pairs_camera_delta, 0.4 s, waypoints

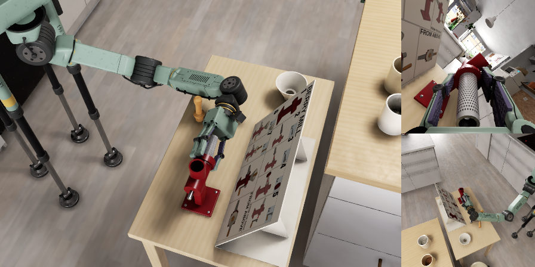R 16 66 1224, -33 78 -53, -65 -60 -47, 55. Base. Camera 1178, -5 -57 -82

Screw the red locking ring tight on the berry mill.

position x=-2 y=+0 z=+0 rotation rx=-3.3 ry=+7.5 rz=-4.8 grip=-5 | base forward=+0 left=+0 turn_left=+0.0
